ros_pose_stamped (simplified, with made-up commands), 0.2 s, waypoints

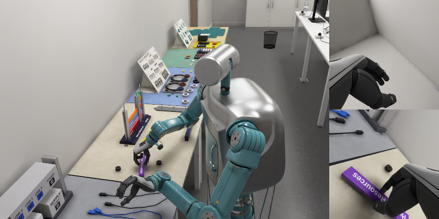R 458 -199 32, 1 0 -100, 99 -12 1, 11, tips 15 28 124, 16 65 125, 6 44 68. L 542 236 221, 70 70 -17, -13 -12 -98, 32, tips 14 -23 125, 21 -70 125, 4 -70 125. Base. Camera 445 1057 1005, -9 -88 -47, -99 13 -6
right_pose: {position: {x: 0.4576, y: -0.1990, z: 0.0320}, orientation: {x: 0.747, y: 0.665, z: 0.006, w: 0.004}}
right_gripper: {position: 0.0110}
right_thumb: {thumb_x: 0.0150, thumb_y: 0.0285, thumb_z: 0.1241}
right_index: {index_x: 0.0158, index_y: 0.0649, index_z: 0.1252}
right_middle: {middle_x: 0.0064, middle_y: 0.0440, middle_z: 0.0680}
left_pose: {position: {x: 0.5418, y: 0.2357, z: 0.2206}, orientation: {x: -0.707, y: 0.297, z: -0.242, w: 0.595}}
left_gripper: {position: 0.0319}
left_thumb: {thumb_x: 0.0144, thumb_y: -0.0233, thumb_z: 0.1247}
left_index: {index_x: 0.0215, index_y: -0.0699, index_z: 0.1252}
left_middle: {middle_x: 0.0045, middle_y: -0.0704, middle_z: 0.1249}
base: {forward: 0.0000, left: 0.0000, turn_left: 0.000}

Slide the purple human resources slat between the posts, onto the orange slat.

right_pose: {position: {x: 0.4576, y: -0.1990, z: 0.0470}, orientation: {x: 0.747, y: 0.664, z: 0.006, w: 0.003}}
right_gripper: {position: 0.0000}
right_thumb: {thumb_x: 0.0170, thumb_y: 0.0474, thumb_z: 0.1181}
right_index: {index_x: 0.0184, index_y: 0.0466, index_z: 0.1192}
right_middle: {middle_x: 0.0064, middle_y: 0.0440, middle_z: 0.0650}
left_pose: {position: {x: 0.5419, y: 0.2356, z: 0.2204}, orientation: {x: -0.707, y: 0.297, z: -0.242, w: 0.595}}
left_gripper: {position: 0.0320}
left_thumb: {thumb_x: 0.0145, thumb_y: -0.0232, thumb_z: 0.1247}
left_index: {index_x: 0.0214, index_y: -0.0699, index_z: 0.1252}
left_middle: {middle_x: 0.0045, middle_y: -0.0705, middle_z: 0.1249}
base: {forward: -0.0001, left: -0.0001, turn_left: 0.000}
